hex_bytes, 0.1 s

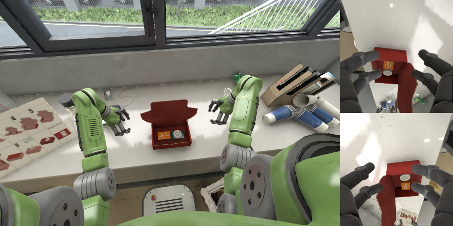R 242 628 396, -34 94 0, 0 0 -100, 61, tips 18 -45 146, 18 32 134, -18 34 135, -18 -33 134. L -234 628 339, 34 94 7, -23 1 97, 65, tips 18 46 147, 18 -35 137, -18 -34 136, -18 36 137. Base. Head -7 56. Camera 814, 0 83 56, 100 0 0

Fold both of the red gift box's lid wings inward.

7F67D08258027E77E2A408008267D18007DA8058007CF8038008298007F583482280A7E181E9EA8007DA7C98008277FC80082E7FE8007D27FF800800800800800
